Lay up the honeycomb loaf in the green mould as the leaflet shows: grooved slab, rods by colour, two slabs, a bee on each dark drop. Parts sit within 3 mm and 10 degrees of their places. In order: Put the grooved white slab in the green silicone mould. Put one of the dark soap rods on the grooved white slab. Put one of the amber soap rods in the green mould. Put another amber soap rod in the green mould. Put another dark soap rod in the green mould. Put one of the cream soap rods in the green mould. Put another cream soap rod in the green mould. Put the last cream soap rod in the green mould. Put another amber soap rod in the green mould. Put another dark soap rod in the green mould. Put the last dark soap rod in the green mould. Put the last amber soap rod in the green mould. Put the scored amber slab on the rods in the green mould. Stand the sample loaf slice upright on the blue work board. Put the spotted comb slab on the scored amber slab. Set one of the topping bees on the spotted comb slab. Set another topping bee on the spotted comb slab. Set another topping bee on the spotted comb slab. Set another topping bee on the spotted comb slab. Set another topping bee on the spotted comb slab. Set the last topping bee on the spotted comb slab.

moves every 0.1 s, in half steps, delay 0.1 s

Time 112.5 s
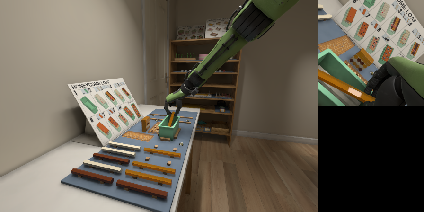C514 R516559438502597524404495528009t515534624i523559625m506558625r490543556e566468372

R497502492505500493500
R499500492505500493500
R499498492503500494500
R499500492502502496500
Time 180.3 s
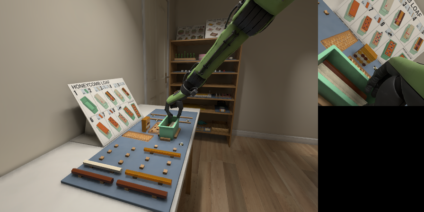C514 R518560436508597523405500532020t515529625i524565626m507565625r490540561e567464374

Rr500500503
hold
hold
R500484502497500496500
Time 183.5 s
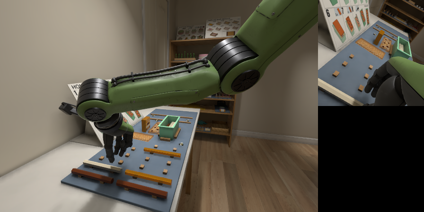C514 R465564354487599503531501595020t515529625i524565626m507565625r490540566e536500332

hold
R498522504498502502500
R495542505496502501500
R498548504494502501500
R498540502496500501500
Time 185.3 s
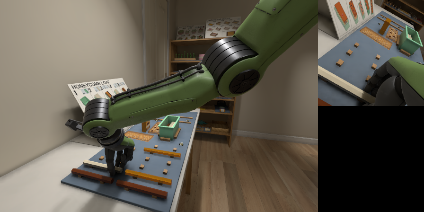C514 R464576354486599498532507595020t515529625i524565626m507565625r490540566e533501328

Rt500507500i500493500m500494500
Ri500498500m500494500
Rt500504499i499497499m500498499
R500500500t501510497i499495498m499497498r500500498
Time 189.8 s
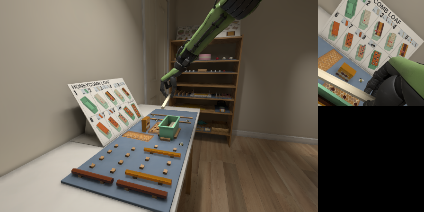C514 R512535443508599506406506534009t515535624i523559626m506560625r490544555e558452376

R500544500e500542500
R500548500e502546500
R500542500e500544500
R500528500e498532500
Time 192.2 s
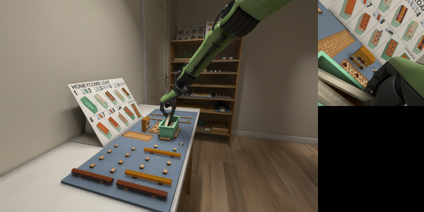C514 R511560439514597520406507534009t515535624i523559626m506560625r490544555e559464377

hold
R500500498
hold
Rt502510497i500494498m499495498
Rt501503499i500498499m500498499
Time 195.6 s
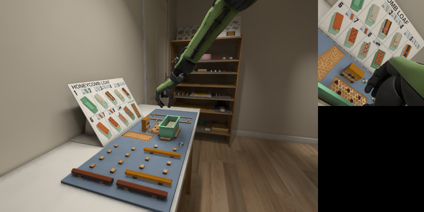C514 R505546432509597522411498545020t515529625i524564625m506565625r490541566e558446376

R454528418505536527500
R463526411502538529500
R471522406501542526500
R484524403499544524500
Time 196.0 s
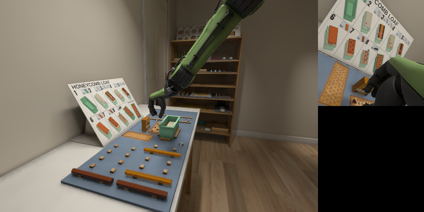C514 R495552414495597523428481567020t515529625i524564625m506565625r490541566e560451376

R494524401495546522500
R502524400492546517500
R506522400490546515500
R511522399489546511500
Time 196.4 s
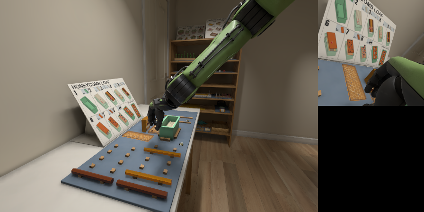C514 R494557393488597522458475587020t515529625i524564625m506565625r490541566e566466371

R513520399487546508500
R515520399487546504500
R515518399486544502500
R515514397486544500500
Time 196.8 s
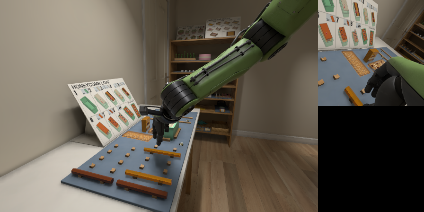C514 R498561371490598516491483598020t515529625i524564625m506565625r490541566e568483360

R517512399486542498500
R516508405488538497500
R513506415489534495500
R511504431491526495500
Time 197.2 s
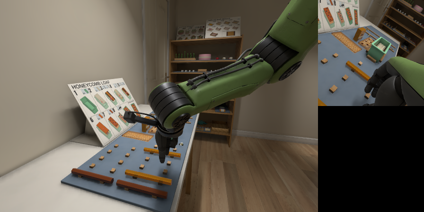C514 R501563350494599510520492598020t515529625i524564625m506565625r490541566e566496347

R508502449493518495500
R503500472496510498500
hold
hold
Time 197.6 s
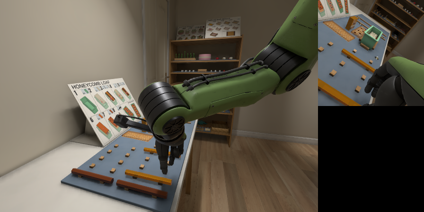C514 R503563341498600506531495595020t515529625i524564625m506565625r490541566e564501338

hold
R498516502498500500500
R496532503496500498500
R496540503496500498500
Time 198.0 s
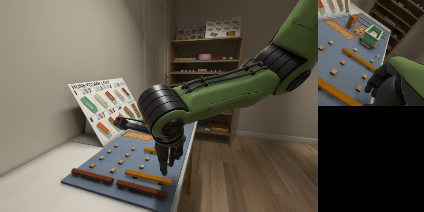C514 R503566341498600505531495595020t515529625i524564625m506565625r490541566e564502338

R498538504496500500500
R500532502496500500500
R500526500496500500500
R500520500
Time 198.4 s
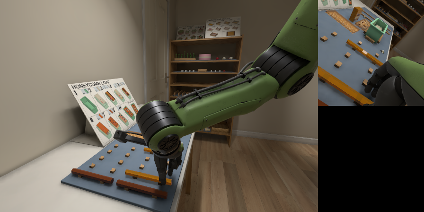C514 R502573342500600502531498595020t515529625i524564625m506565625r490541566e563503335

R500514500
R500508500
hold
R500500500500500500500
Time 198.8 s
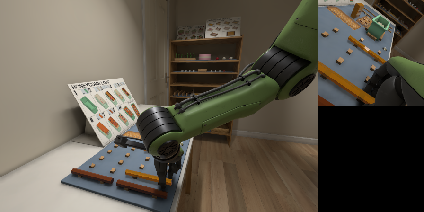C514 R502576342500600501531499595020t515529625i524564625m506565625r490541566e562504334

hold
Rt500505500i500497500m500496500
Rt500506500i500496500m500495500
Rt500506500i500496500m500495500
Rt500506500i500496500m500495500
Rt500501499i500495500m500499500
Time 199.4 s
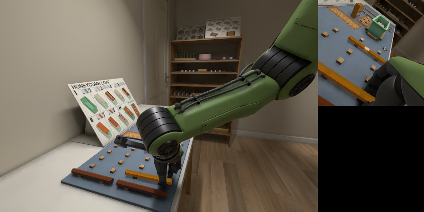C514 R502576342500600501531499595012t515533625i524561625m506561625r490541566e562504334

Rt500505498i499499500m500498499
Rt501511497i499498499m500496498r500500498
Rt501516495i499496498m500494497r500500497
R500496498t501514495i499495497
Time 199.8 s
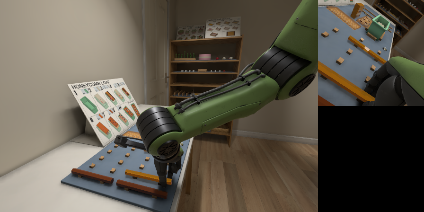C514 R502576342500600501531499595011t515534625i524560626m506560626r490541565e562504334

R500482498502500500500t501514496i499493498m499493497r500500497
R500466504504500500500t501513496r500500497
R497458524508494503500
R494456550511488505500r500500497
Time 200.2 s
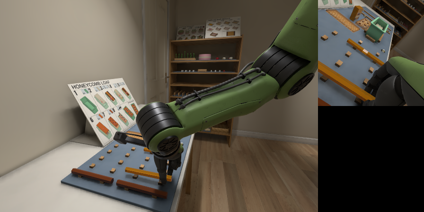C514 R502572342499600503531497595009t515535625i524560625m506560625r490541561e563503335

R489460573513480506500
R485466589515472506500
R482470596516466504500r500501498
R482474598516462504500
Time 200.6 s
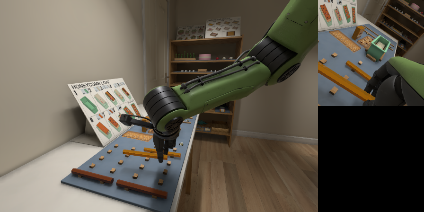C514 R499564357494599512518489598009t515535625i524560626m506560625r490541558e565496347

R480478598514460502500
R482480598514458500500r499501499
R481480600512458498500
R483482603511456495500
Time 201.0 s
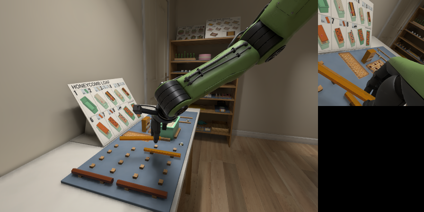C514 R494560378488597520489479597009t515535625i524560626m506560625r490542557e566483360

R485482603509454493500
R489480601507454491500
R494480600505454489500
R500480597502456486500
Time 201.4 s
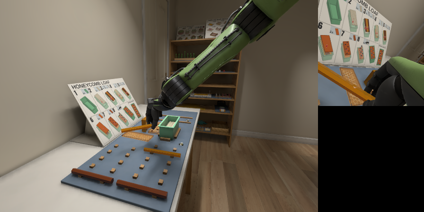C514 R491556400486596523457474586009t515535625i524560626m506560625r489542556e564468370

R511480592500458484500
R522482585498460484500
R535484577496462483500
R548486570494464483500
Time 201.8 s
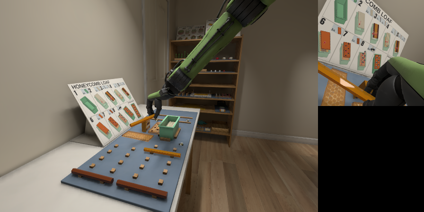C514 R493552420491598519430480568009t515535625i524560626m506560625r489542556e561457374

R563486564494464483500
R573486558496466485500
R579490546498468488500
R578494534501472490500
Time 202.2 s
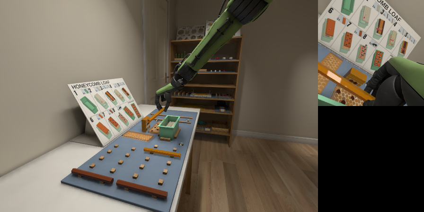C514 R505549434499599514412492548009t515535625i524560626m506560625r489542556e563456375

R566496522501480492500
R549498512501486494500
R526500505500492496500
hold
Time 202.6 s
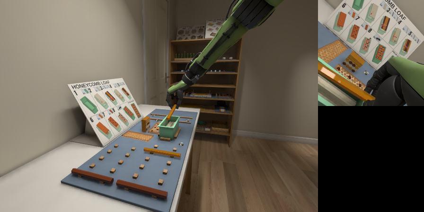C514 R520548440502599515406497533009t515535625i524560626m506560625r489542556e566459374

hold
hold
R500500500
R500508498502498500500
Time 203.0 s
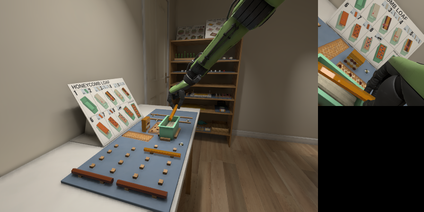C514 R521549440503599516405498532009t515535625i524560626m506560625r489542556e567459374

R501524494505496505500
R501536492507498505500
R501538490512500501500
R499532492512498500500
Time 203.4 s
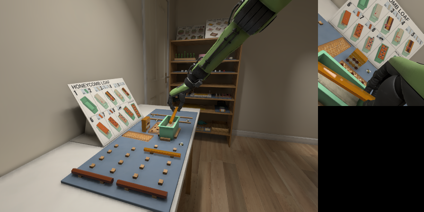C514 R521553439500598519405495530009t515535625i524560626m506560625r489542556e567464372

R497524492508498499500
R499518494504498499500
R499512494502498498500
R501508494
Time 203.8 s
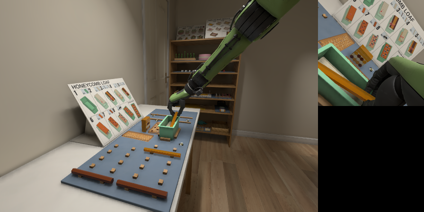C514 R520558438501597525404493529009t515535625i524560626m506560625r489542556e567469370

R501502494500500498500
R503500494
R500500496
hold
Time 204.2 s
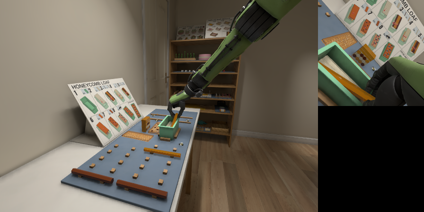C514 R521560437502597525404495528009t515535625i524560626m506560625r489542556e568469370

hold
Rt500510497i499494498m500495498r500501500
Rt500503499i500498499m500498499r500501500
Rt500499500i500501500m500501500r500499500
Rt500498500i500502500m500502500r500499500
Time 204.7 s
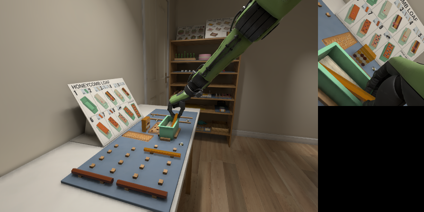C514 R520560437502597525404495528010t515535625i524560626m506560625r489543556e568469370

Rt500497500i500504500m500504500
Rt500496500i500504500m500504500
Rt500496500r500500502
Ri500501500m500501500r500499505
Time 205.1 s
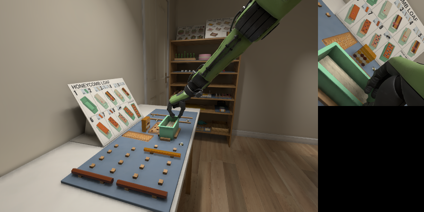C514 R520560437502597525404495528017t515531625i524564626m506564625r489542556e568469370

Rr501498506
Rr501498506
Rr500499505
Rr500500503
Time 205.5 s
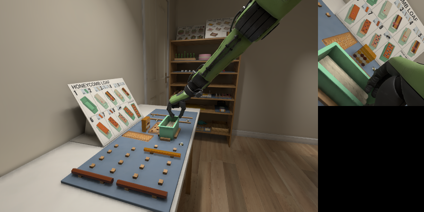C514 R520560437502597525404495528021t515529625i524565626m506565625r490540562e568469370

hold
R500496500r500500501
R500482500496500498500
R496468500492500497500
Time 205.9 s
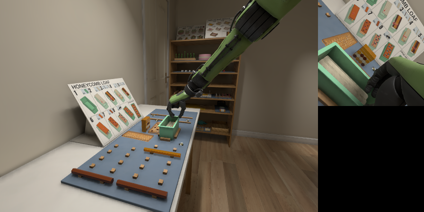C514 R520559437503597524404496528021t515529625i524565626m506565625r490540566e568467371

R473466493490502501500
R448474481489506505500
R425482470489510511500
R412486461490514515500
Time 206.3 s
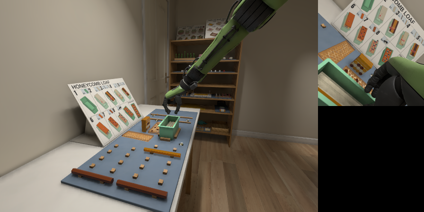C514 R513553434501598518405496531021t515529625i524565626m506565625r490540566e566461373

R407492452492520517500
R410498444490526519500
R417506437489532521500
R426516430489538523500
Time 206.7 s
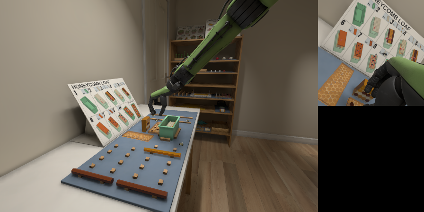C514 R494552423491599511413487547021t515529625i524565626m506565625r490540566e562459373

R445528423487544521500
R462534419488548519500
R478536417488550515500
R489534412488550513500
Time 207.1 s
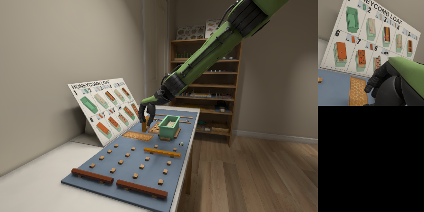C514 R483558406479598507435481574021t515529625i524565626m506565625r490540566e562466370

R495528409489552511500
R500520407491552507500
R504512404491552505500
R508506402489552505500
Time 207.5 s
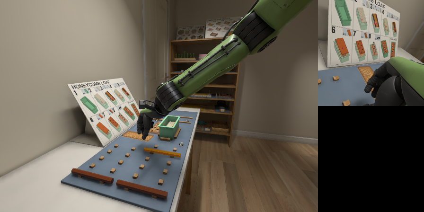C514 R482563387475597508469484594021t515529625i524565626m506565625r490540566e563478363

R514504401490552503500
R520504402488552499500
R525504398488552497500
R527502399489550495500
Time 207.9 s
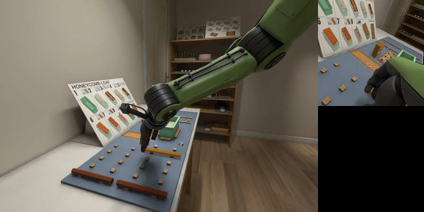C514 R486564366477597509507492599021t515529625i524565626m506565625r490540566e562490353

R526498403491546493500
R527496413491542493500
R523496430493532493500
R517498448495522493500
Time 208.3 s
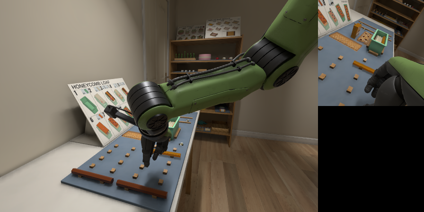C514 R492563346484598509539498592021t515529625i524565626m506565625r490540566e559499340

R507500473499512496500
R503500490
hold
hold
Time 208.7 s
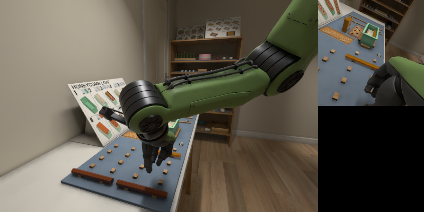C514 R494563341487599508546499589021t515529625i524565626m506565625r490540566e558502335

B499500501
R500500500500500500500 B491500511
R500500500 B477499529
R502498500 B463499545
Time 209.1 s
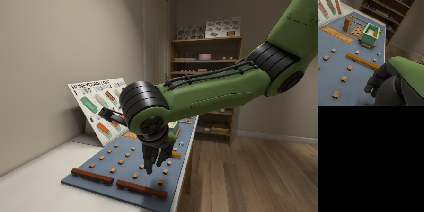C514 R494563339487599508544498590021t515529625i524565626m506565625r490540566e558502335

R506496501 B459498550
B464499544
B477499529
hold
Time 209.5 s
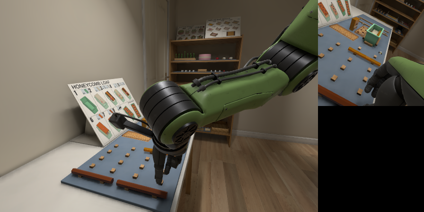C514 R500562331485599506531499595021t515529625i524565626m506565625r490540566e562502334

R492504497
hold
hold
hold
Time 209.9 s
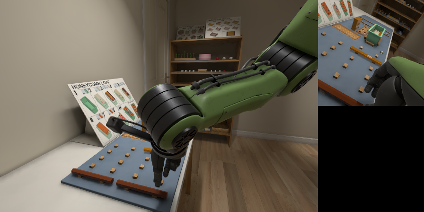C514 R499563330486599506531499595021t515529625i524565626m506565625r490540566e563502334

hold
R498502500
hold
hold
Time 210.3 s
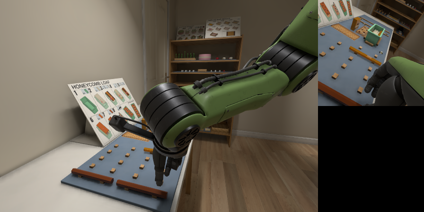C514 R499563330486599506531499595021t515529625i524565626m506565625r490540566e563502334

hold
R500514502498500500500
R498532504498502500500
R496540503496502498500
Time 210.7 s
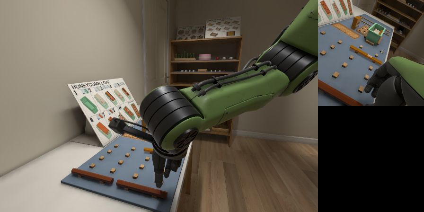C514 R499565331486599505531499595021t515529625i524565626m506565625r490540566e563502334

R498540502496502498500
R500534502496500500500
R502526502
R500520500498500500500
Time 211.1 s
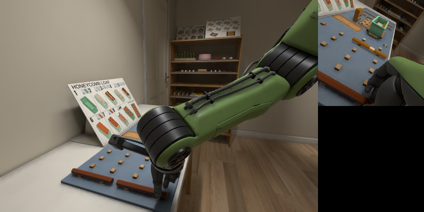C514 R499573331487599503532501595021t515529625i524565626m506565625r490540566e562503331

R500516498
hold
R500502500500500500500
hold
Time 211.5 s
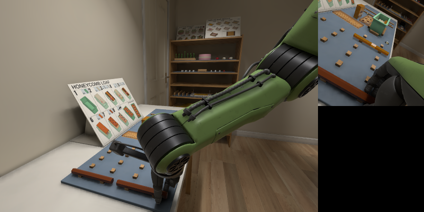C514 R499576331488599502532502595021t515529625i524565626m506565625r490540566e562503330

hold
Rt500505500i500495500m500496500
Rt500506500i500494500m500495500
Rt500506500i500494500m500495500
Rt500506500i500494500m500495500
Rt500501500i500499500m500497500
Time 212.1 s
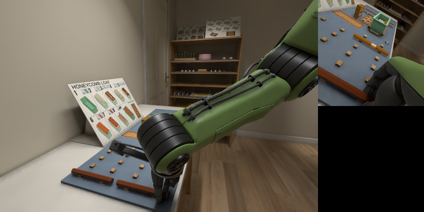C514 R499576331488599502532502595012t515533625i524560626m506560626r490540566e562503330

Rt501506498i499497499m500498499
Rt501512496i498494497m500496497r500500497
Rt501516495i498492497m500494497
R500496498t501514495m500494497r500500497
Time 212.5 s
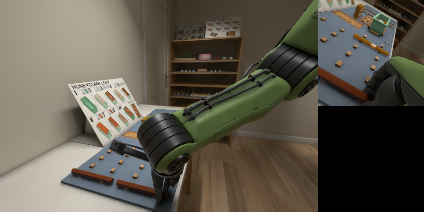C514 R499576331488599502532502595010t515534625i524559626m506559626r490540565e562503330

R500480498502500500500r500500497
R500462504506498503500
R494454530509492505500r500500497
R487456559513486506500
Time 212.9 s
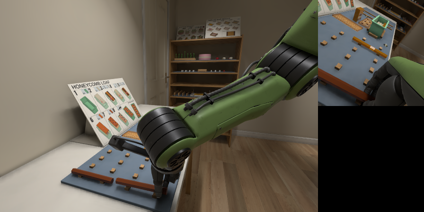C514 R499572331487599503531501595009t515535624i523559626m507559625r490540561e563503331

R479464584515478506500r500501497
R476472598515470506500
R477480606515464506500
R476484608515462506500r500501498
